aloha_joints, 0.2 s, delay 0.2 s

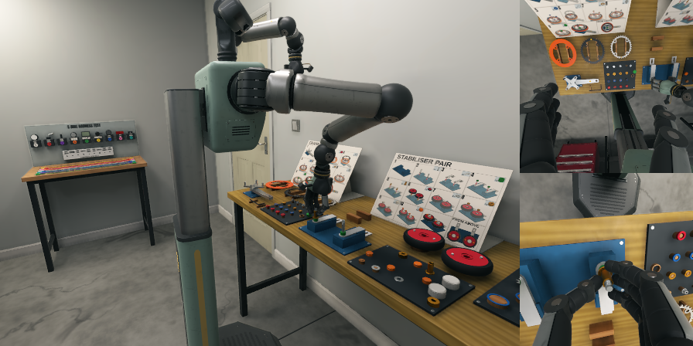R joints 84 34 -113 123 -61 -16 76, 354 -95 79, -4 14 -99, -15 98 15, 11, tips 0 -14 144, 23 7 145, 0 15 147, -23 8 145. L joints -20 146 51 110 -82 54 -120, 431 225 528, 0 0 -100, 0 -100 0, 126, tips 0 76 145, 23 -74 147, 0 -74 147, -23 -74 147. Torso joints 871. Base. Camera -208 -980 495, 34 91 -24, 93 -36 -3
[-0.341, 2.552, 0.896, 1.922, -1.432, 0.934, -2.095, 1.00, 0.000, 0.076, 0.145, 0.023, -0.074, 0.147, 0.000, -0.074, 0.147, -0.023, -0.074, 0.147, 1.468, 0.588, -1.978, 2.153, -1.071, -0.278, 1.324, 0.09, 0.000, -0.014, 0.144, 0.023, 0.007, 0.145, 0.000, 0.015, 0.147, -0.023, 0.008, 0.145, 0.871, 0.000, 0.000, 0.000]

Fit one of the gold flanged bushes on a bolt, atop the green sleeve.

[-0.341, 2.552, 0.896, 1.922, -1.432, 0.934, -2.095, 1.00, 0.000, 0.076, 0.145, 0.023, -0.074, 0.147, 0.000, -0.074, 0.147, -0.023, -0.074, 0.147, 1.470, 0.588, -1.976, 2.155, -1.074, -0.276, 1.328, 0.12, 0.000, -0.017, 0.144, 0.023, 0.010, 0.145, 0.000, 0.018, 0.147, -0.023, 0.012, 0.145, 0.871, 0.000, 0.000, 0.000]
